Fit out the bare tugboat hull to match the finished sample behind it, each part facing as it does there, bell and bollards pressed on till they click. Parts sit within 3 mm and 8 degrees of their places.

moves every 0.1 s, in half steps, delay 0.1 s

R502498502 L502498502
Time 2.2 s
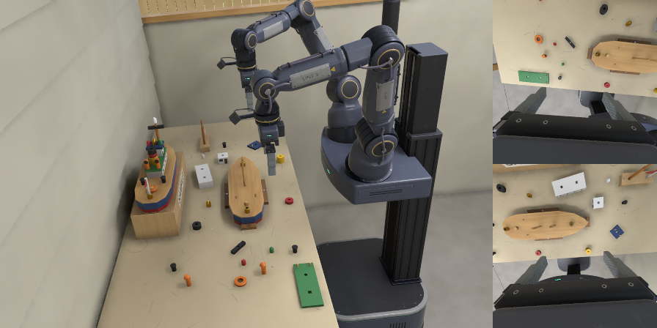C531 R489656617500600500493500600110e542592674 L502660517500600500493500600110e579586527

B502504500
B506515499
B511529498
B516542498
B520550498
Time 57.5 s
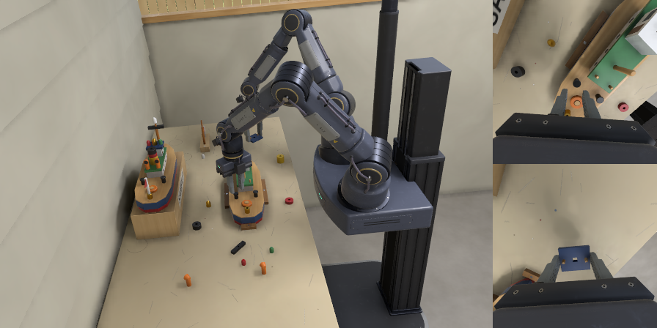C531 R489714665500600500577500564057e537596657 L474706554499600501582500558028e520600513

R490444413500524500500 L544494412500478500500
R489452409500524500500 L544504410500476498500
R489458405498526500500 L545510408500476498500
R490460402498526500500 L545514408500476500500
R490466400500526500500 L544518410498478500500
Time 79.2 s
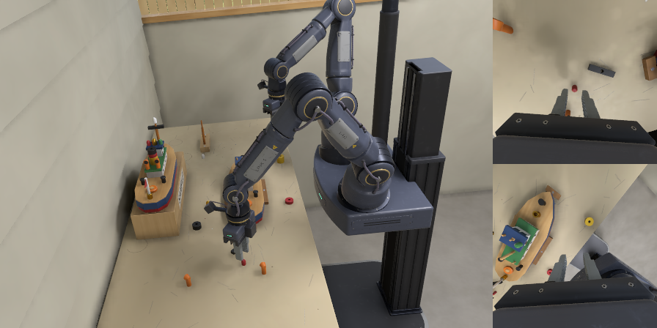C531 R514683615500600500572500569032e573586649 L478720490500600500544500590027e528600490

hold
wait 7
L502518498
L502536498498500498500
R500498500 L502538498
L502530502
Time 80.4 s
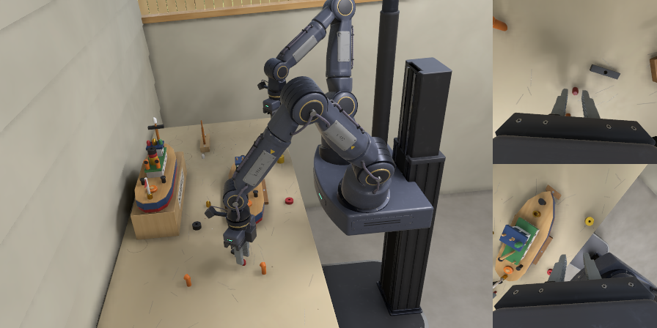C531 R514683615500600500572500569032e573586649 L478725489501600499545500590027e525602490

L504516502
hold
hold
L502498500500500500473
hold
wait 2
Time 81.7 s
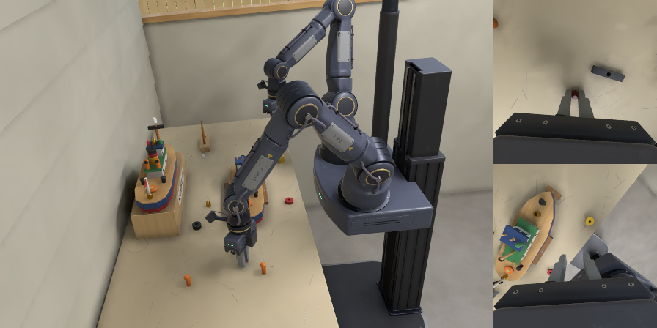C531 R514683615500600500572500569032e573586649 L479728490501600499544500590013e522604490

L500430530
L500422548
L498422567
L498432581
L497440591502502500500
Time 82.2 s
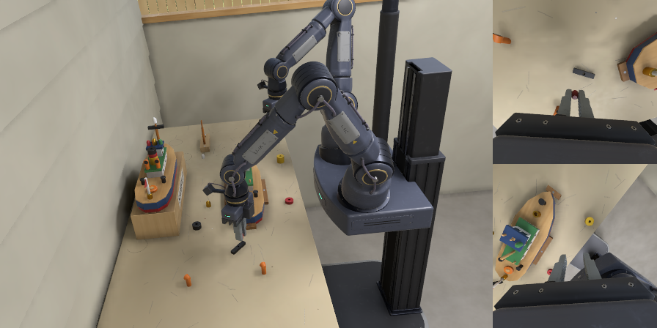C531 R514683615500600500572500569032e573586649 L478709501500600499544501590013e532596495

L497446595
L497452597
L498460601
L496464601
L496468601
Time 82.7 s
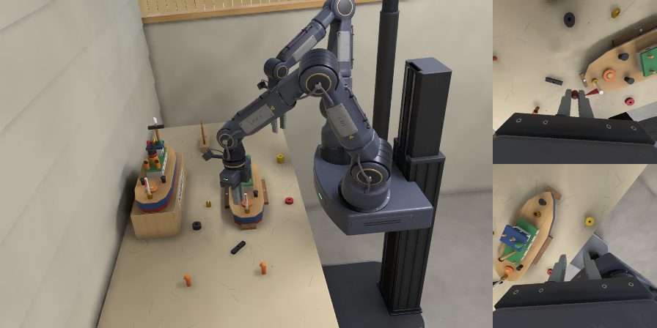C531 R514683615500600500572500569032e573586649 L477697527500600500545500589013e535591504

L496470605
L498476603
L497478607
L496482603
L496486605
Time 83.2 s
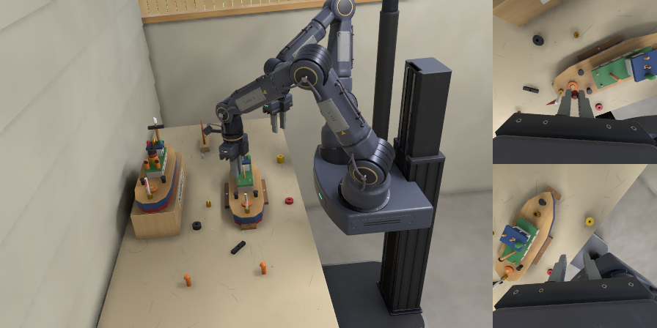C531 R514683615500600500572500569032e573586649 L475690555500600499545500589013e533591517

L497490607
L497496607
L496502603
L499510589
L499518573
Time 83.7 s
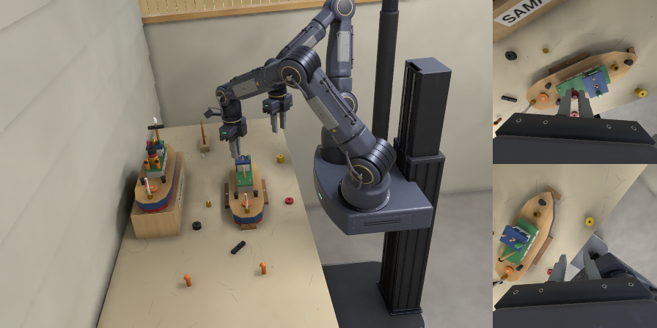C531 R514683615500600500572500569032e573586649 L474689584500600499545500589013e527597534

L498522549
L499524524
L501514508
hold
hold
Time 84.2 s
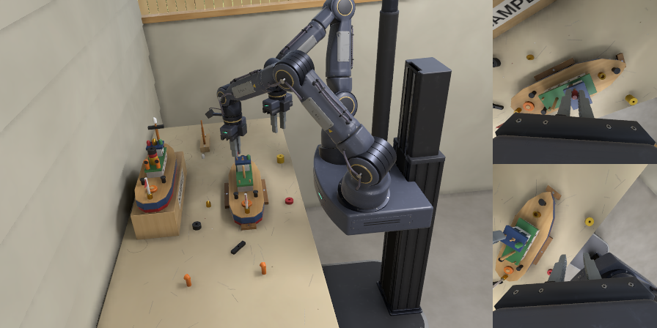C531 R514683615500600500572500569032e573586649 L474694593500600500545500589013e524602543

hold
hold
hold
L502498496
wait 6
L504506498
L504510500
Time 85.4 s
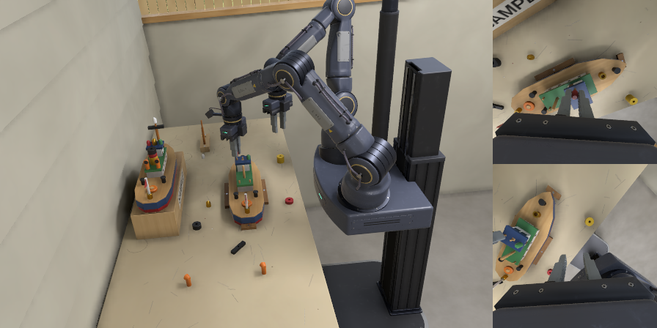C531 R514683615500600500572500569032e573586649 L474694593500600500545500589013e524602543

L502512500
L502510498
L502508498
L502508498
L502510498
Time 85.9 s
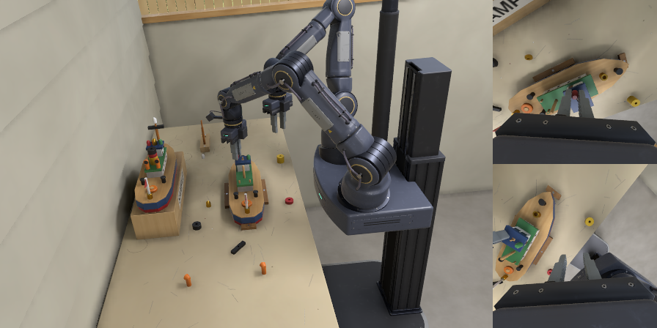C531 R514683615500600500572500569032e573586649 L474697593500600500545500589013e523603543

L502510498
hold
hold
L502500498500502500513
hold
L502500498500500500500
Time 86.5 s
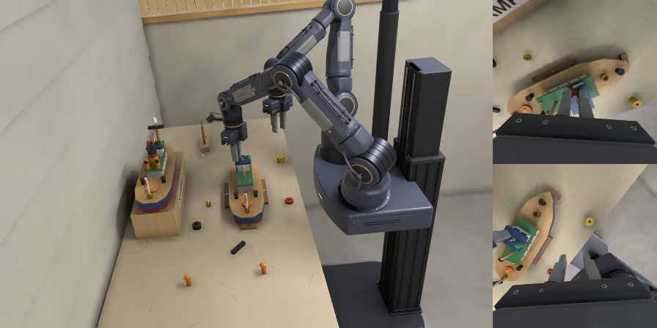C531 R514683615500600500572500569032e573585649 L474699593500600500546500589013e522603543

hold
hold
hold
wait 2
L502478500
L502456496
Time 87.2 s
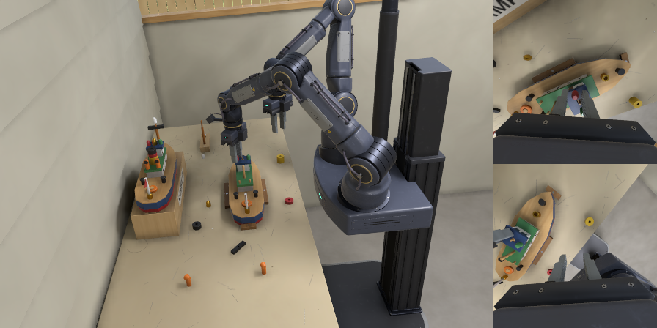C531 R514683615500600500572500569032e573586649 L474699593500600500546500589026e522603543

L498446482
L492448463500502500506
L482456434500504500500
R500498496 L477468410500504500500
R482494484500494500500 L474482396500504500500
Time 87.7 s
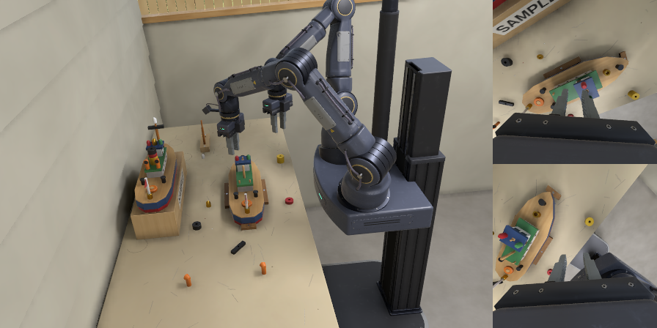C531 R514683615500600499572500569032e573586649 L472687585500600500547500588026e525598536

R460492469500486500500 L473492392500506500500
R440496453502476500500 L471500395500506500500
R427504442500466500500 L471504393500506500500
R420512437500460502500 L473508392500506500500
R418516437500460502500 L473512392500506500500
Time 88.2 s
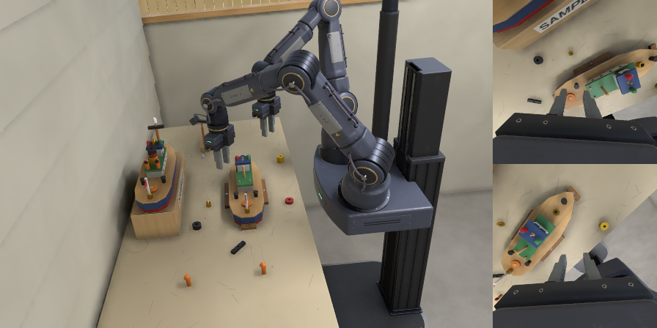C531 R502682606500600500560500580032e558585644 L464685558500600500551500586032e525596520

R420518439500462500500 L474514398498506500500
R420520439500462500500 L474514398498506500500
R420526439500462502500 L474516398500506502500
R418530439498462502500 L473520394500506502500
R420532439498462502500 L471522395500506500500
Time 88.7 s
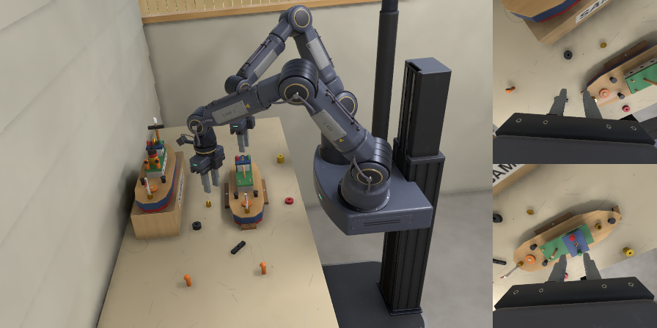C531 R479688590501600501528499596032e531590632 L456689530500600500556500583032e524598508

R423536443500462502500 L472524399498506500500
R423542445500462502500 L474528398498506500500
R425548446500462502500 L474530398500506500500
R432556452500464502500 L474530400500506500500
R438564455498466500500 L474534400500506502500
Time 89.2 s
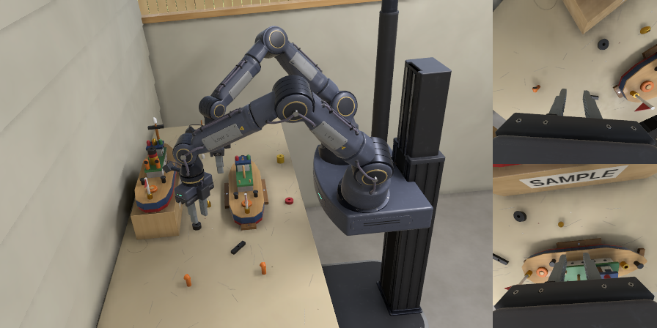C531 R458699574500600501493499600032e510604620 L448697502501600500561499579032e519605497

R454564467498472500500 L475538406498506502500
R467564478500478502500 L477544408498506500500
R482552488500488502500e472544487 L481546422
R494538497500494502500 L485546439500502500500
R498520500 L490540463500502502500
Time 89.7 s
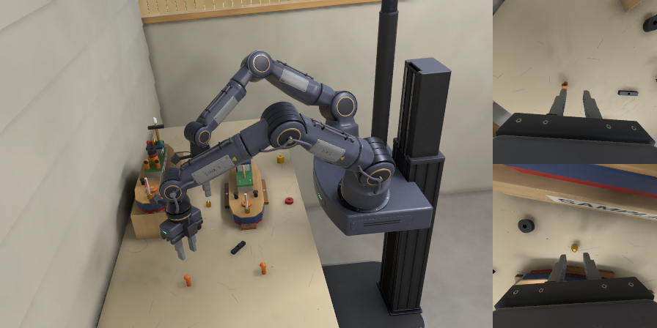C531 R446716566501600501470499595032e498620612 L441708477501600500565499576032e512617487

L496532482498502502500
L501516494
hold
hold
hold
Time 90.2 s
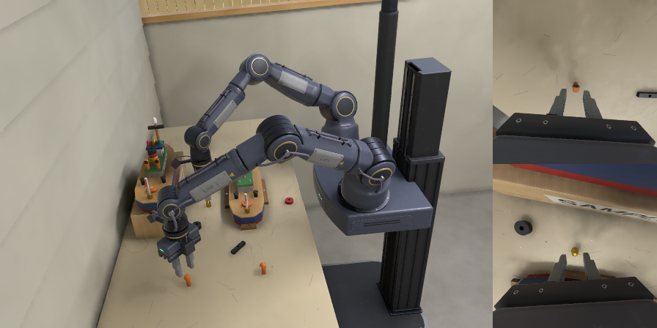C531 R446718565500600501469499595032e497621611 L439715471500600500566500575032e509623485

hold
hold
R502498504 L501498506
hold
L503498506
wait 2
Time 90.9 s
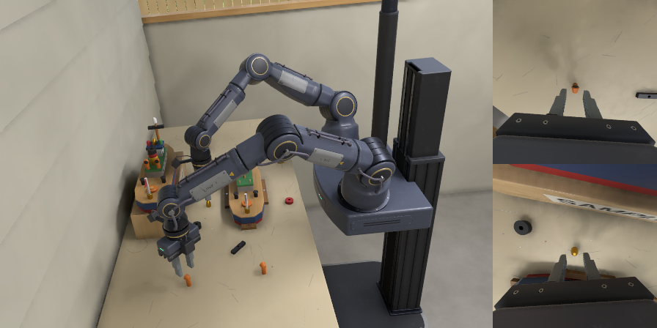C531 R446718566500600501469499595032e497621612 L439715472500600500566500575032e509623485

hold
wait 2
R502520502498500500500
R502540500
R502546502
R502536502
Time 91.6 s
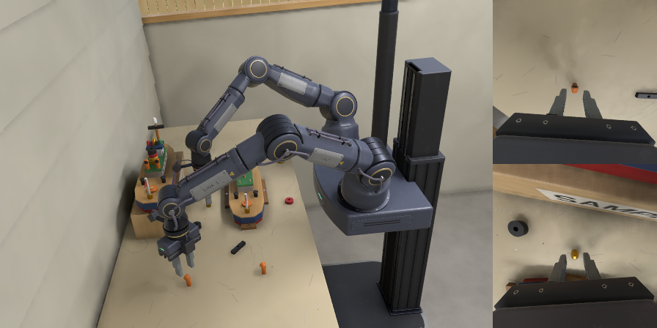C531 R446724566500600500469500595032e496623611 L439715472500600500566500575032e509623485

R502520502
hold
hold
R502498502500500500468
hold
hold
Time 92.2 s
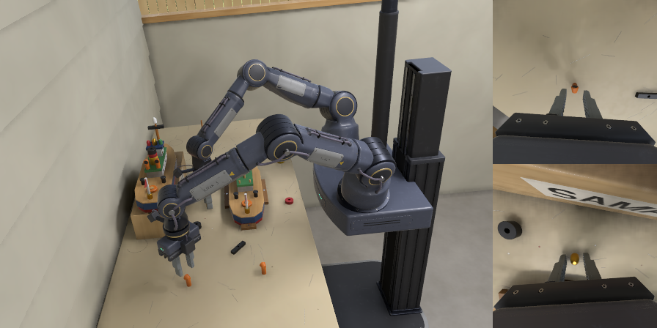C531 R446728566500600500469500595032e494626610 L439715472500600500566500575032e509623485

hold
hold
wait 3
R504476503
R507448507
R518422514
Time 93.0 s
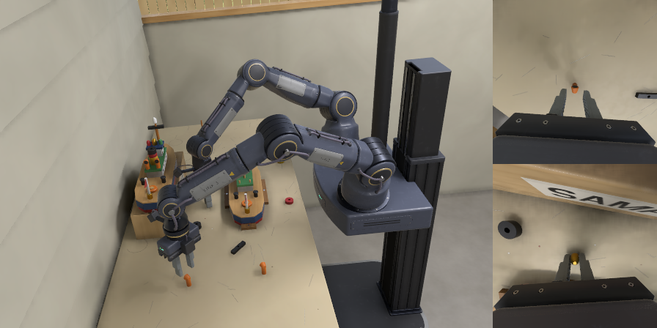C531 R446726566500600500469500595016e495625611 L439715472500600500566500575032e509623485

R531410524
R543406537
R552414544
R563420553
R569428558
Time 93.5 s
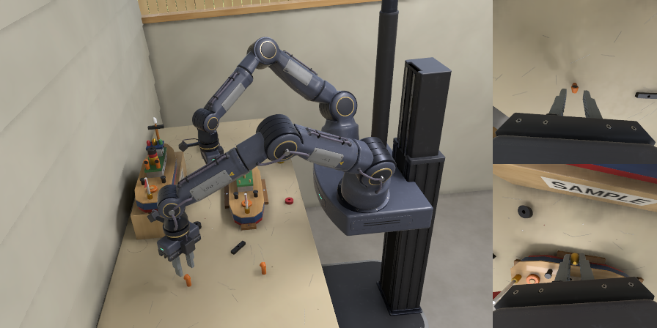C531 R454704573499600500469500595016e506608620 L439715472500600500566500575032e509623485

R574440564
R574452564
R570472560e563468553
R563490553
R543510537
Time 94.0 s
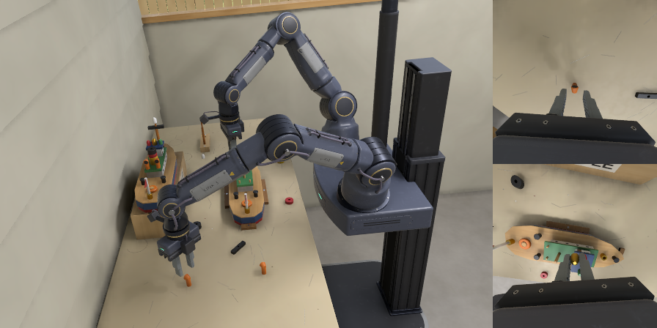C531 R473690588499600500469500595016e525594634 L439715472500600500566500575032e509623485

R522520519
R509516509
R504506503
hold
hold
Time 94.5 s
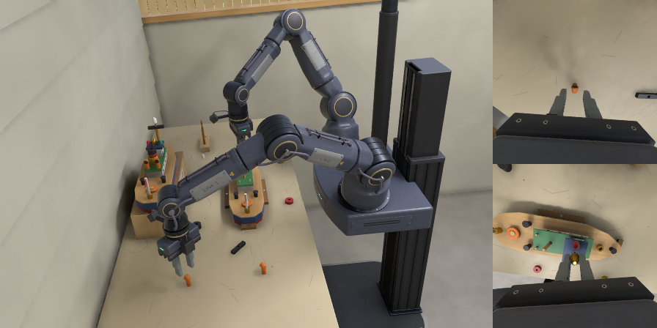C531 R479693594500600500469500595016e529593638 L439715472500600500566500575032e509623485

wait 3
R502504500 L502512500500496500500
R502510498 L502526500502494500500
R502512498 L502536500
R502510500 L500536500
R502508502 L502530502
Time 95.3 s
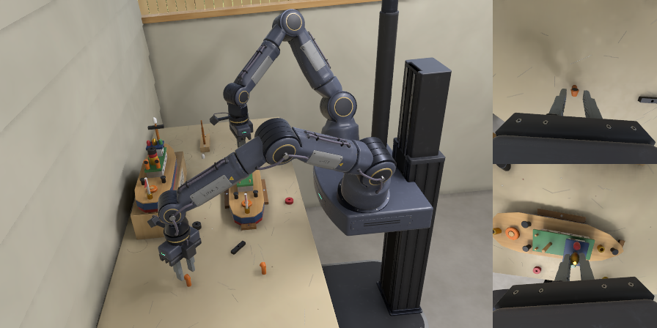C531 R479695593500600500469500595016e528593637 L439720472501600501564499577032e508626484

R502508502 L502522502
R502508502 L502510500
R502510500
R502510500
R502510500
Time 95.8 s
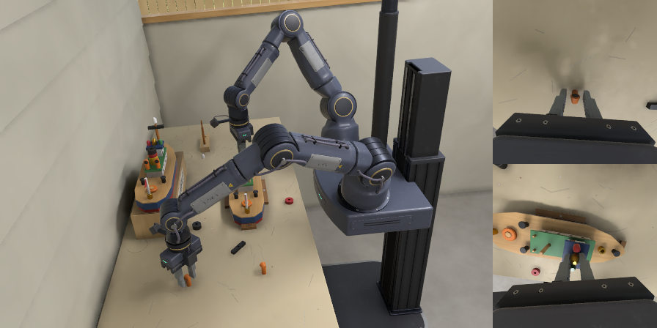C531 R479698593500600500469500595016e527594637 L439725472500600501564499577032e507628484

R502514500
R502520500
hold
hold
hold
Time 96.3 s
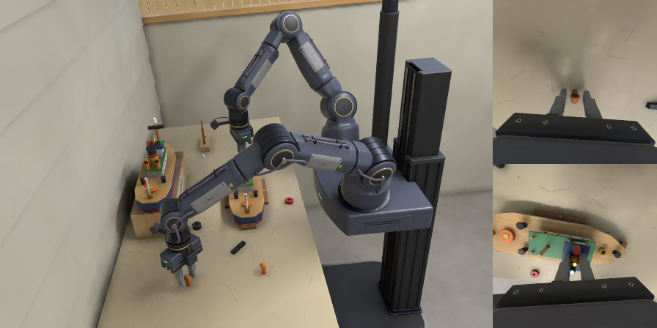C531 R479699593500600500469500595016e526594636 L439725472500600501564499577032e506629484

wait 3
L502498500
hold
hold
R504502500
R504496500
hold
hold
R504496500498500500513 L502498500500500502468
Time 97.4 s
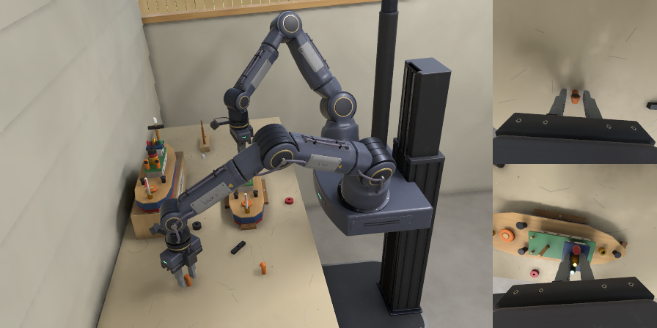C531 R479699593500600500469500595016e526594637 L439725472501600501564499577032e507628484

L502498500
hold
hold
hold
hold
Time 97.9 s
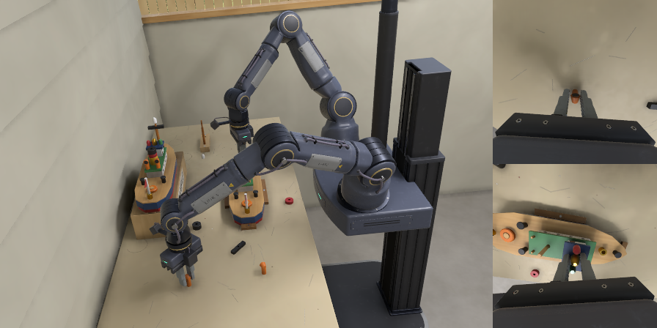C531 R479699593500600500469500595027e526594637 L439725472500600501564500577017e507628484

hold
hold
hold
R502472500 L505480509500496500500
R500446502 L509458521500490500500
R495430513500502500500 L517444542498472500500
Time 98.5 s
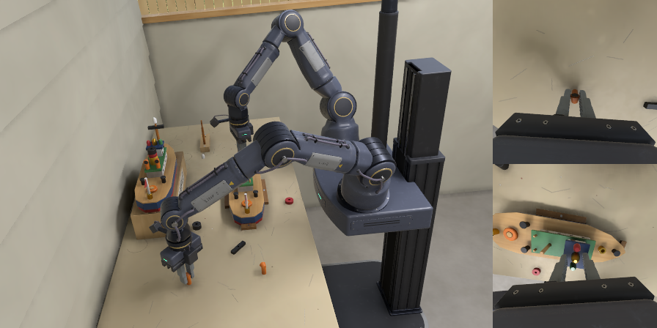C531 R479695593500600499469501595029e527593637 L439723473500600501562500578016e507627484

R489430525500502500495 L528446565500454498500
R474438549500504500500 L532452579500444498500
R460448573500508500500 L534458585500438500500
R452464588500510500500 L535464590500436500500
R451480593500508500500 L535470589502436500500
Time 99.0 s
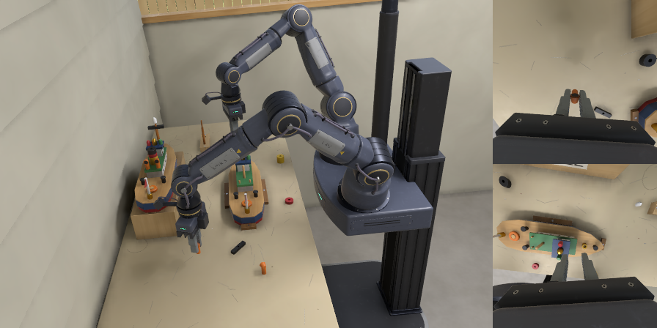C531 R472679606500600499474501596024e535591642 L447710492499600500520500598016e513612494

R449492593502508500500 L535474589502438498500
R447498595502508500500 L535476590502436498500
R449504593500508500500 L535476589500436500500
R449508595500510502500 L537478590500436500500
R449512595500510502500 L537480592502436500500
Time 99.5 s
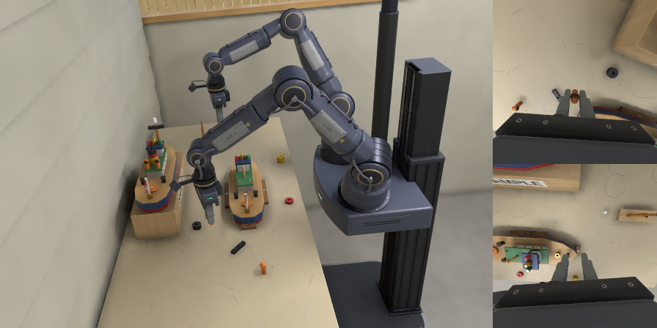C531 R458678631501600499481501598024e532594646 L456704516500600500462500593016e520601509

R449514593502508500500 L535484589502436500500e522480566
R448518591502508500500 L535486589500436498500
R450520591500508502500 L537486590500438498500
R452522588500508502500 L537488588500438500500
R452524586500508502500 L537488588502436500500
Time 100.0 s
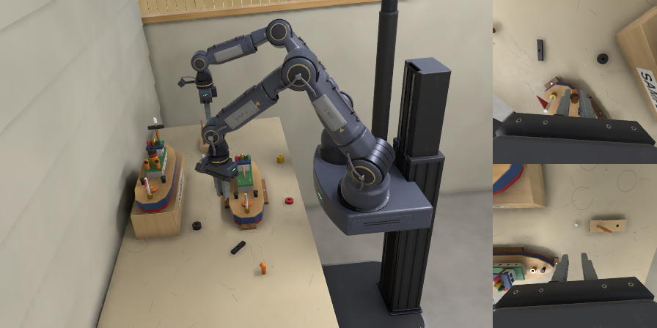C531 R444683656500600499489501599024e521603652 L465700540500600500417500556016e527595526

R458526573502508502500 L534492587502438500500
R465526563502506500500 L534494585500440500500
R475522543500504500500 L533498575500446500500
R485518526 L528502563502456500500
R495510511 L519506544502470500500
